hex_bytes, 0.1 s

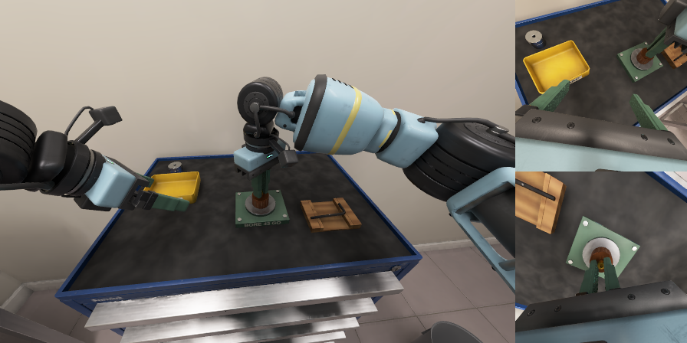R 8 281 317, 1 100 0, -70 0 -71, 12. L -188 231 253, 36 77 53, 83 0 -56, 110. Base. Head -6 35. Camera 349, 0 58 82, 100 0 0

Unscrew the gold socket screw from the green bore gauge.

800800800801803809CCE800800800800800800000800800800800800
